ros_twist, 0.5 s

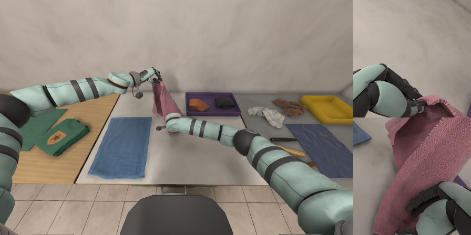R 533 17 854, 0 0 -100, 100 -6 0, 28, tips 13 19 105, 18 60 105, 3 60 105. L 637 88 1116, 49 -46 -74, -53 51 -67, 0, tips 13 -32 105, 18 -45 106, 3 -45 106. Base. Head 0 45. Camera 107 1 1437, 66 0 -75, 0 -100 0

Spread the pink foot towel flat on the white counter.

right_twist: {linear: {x: -0.007, y: 0.026, z: -0.004}, angular: {x: 0.01, y: 0.00, z: 0.29}}
right_gripper: {position: 0.028}
right_thumb: {thumb_x: 0.000, thumb_y: 0.000, thumb_z: 0.000}
right_index: {index_x: 0.000, index_y: 0.000, index_z: 0.000}
right_middle: {middle_x: 0.000, middle_y: 0.000, middle_z: 0.000}
left_twist: {linear: {x: 0.000, y: 0.000, z: 0.000}, angular: {x: 0.00, y: 0.00, z: 0.00}}
left_gripper: {position: 0.000}
left_thumb: {thumb_x: 0.000, thumb_y: 0.000, thumb_z: 0.000}
left_index: {index_x: 0.000, index_y: 0.000, index_z: 0.000}
left_middle: {middle_x: 0.000, middle_y: 0.000, middle_z: 0.000}
cmd_vel: {linear: {x: 0.000, y: 0.000}, angular: {z: 0.000}}
head: {pan: 0.00, tilt: 0.00}
